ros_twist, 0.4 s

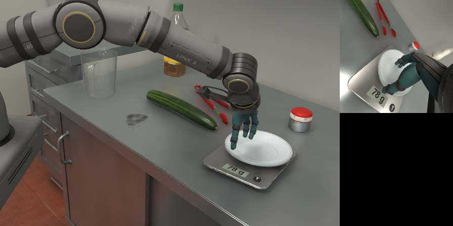R 163 -579 75, -6 5 -100, 83 -55 -8, 68, tips 12 -1 104, 18 79 105, 3 80 105. Camera -614 -414 514, 90 1 -44, 3 -100 5

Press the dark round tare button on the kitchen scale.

twist: {linear: {x: -0.118, y: -0.113, z: -0.014}, angular: {x: -0.33, y: -0.21, z: -1.09}}
gripper: {position: 0.068}
thumb: {thumb_x: 0.000, thumb_y: 0.000, thumb_z: 0.000}
index: {index_x: 0.000, index_y: 0.000, index_z: 0.000}
middle: {middle_x: 0.000, middle_y: 0.000, middle_z: 0.000}
